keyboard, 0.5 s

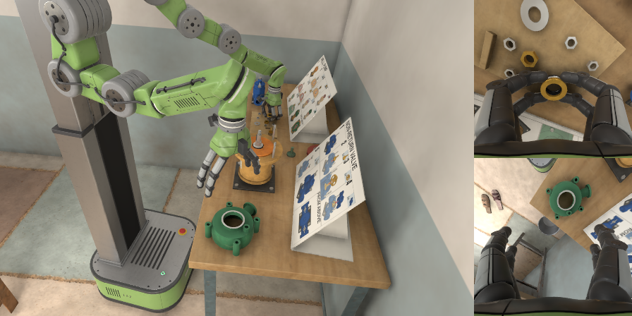R 7 529 591, 0 100 0, 80 0 59, 126, tips 18 -74 147, 18 74 147, -18 74 147, -18 -74 147. L 210 828 1376, 0 100 0, -43 0 91, 16, tips 19 17 130, 18 -15 130, -18 -14 130, -18 15 131. Base. Camera 836, 3 62 78, 100 -5 0

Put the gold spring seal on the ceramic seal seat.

L> a1 r21 s6 x15
